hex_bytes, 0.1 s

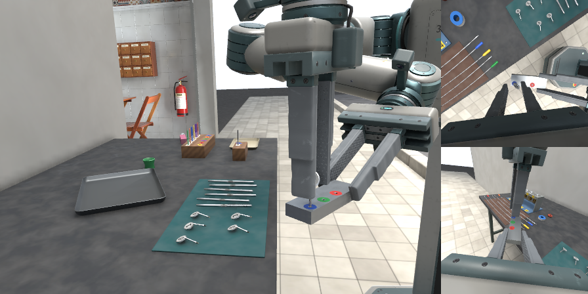R 155 161 411, -68 43 -59, -66 0 75, 36. L 98 129 348, 1 100 0, 58 -1 81, 36. Camera 322, -1 24 97, 100 4 0

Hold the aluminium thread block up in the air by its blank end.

800800800800800800CBC800800800800802559B71
